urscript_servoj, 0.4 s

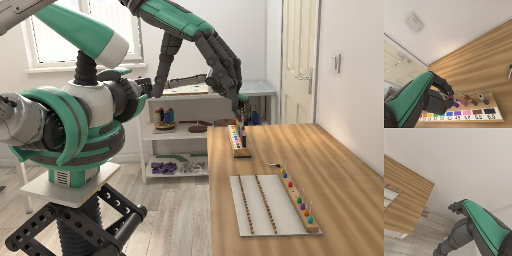R joints 8 121 31 90 114 -79 16, 482 -387 434, 0 0 -100, 100 0 0, 96, tips 15 -12 123, 21 106 124, 4 106 125, -13 107 122, -28 104 102. L joints 129 105 -111 114 58 -68 45, 459 530 147, 7 3 -100, -85 -52 -8, 3, tips 15 -37 124, 24 -56 125, 6 -56 125, -10 -43 56, -22 -42 51. Torso joints 200. Base. Camera 603 -880 522, -24 93 -28, 97 24 -5
servoj([0.1466, 2.1123, 0.5448, 1.5669, 1.9930, -1.3795, 0.2706]) # right
rq_move(0) # right
set_thumb([0.015, -0.012, 0.123]) # right
set_index([0.021, 0.106, 0.124]) # right
set_middle([0.004, 0.106, 0.125]) # right
set_ring([-0.013, 0.107, 0.122]) # right
set_little([-0.028, 0.104, 0.102]) # right
servoj([2.2478, 1.8273, -1.9330, 1.9905, 1.0189, -1.1914, 0.7910]) # left
rq_move(246) # left
set_thumb([0.015, -0.037, 0.124]) # left
set_index([0.024, -0.056, 0.125]) # left
set_middle([0.006, -0.056, 0.125]) # left
set_ring([-0.010, -0.043, 0.056]) # left
set_little([-0.022, -0.042, 0.051]) # left
set_torso([0.200])
set_base([0.000, 0.000, 0.0000])

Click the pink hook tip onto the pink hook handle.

servoj([0.1440, 2.1103, 0.5424, 1.5707, 1.9907, -1.3758, 0.2722]) # right
servoj([2.3069, 1.8352, -2.0138, 1.9899, 0.9914, -1.1777, 0.7963]) # left
rq_move(255) # left
set_thumb([0.016, -0.053, 0.118]) # left
set_index([0.022, -0.046, 0.122]) # left
set_middle([0.006, -0.049, 0.122]) # left
set_ring([-0.011, -0.044, 0.055]) # left
set_torso([0.202])
set_base([0.000, 0.000, 0.0001])
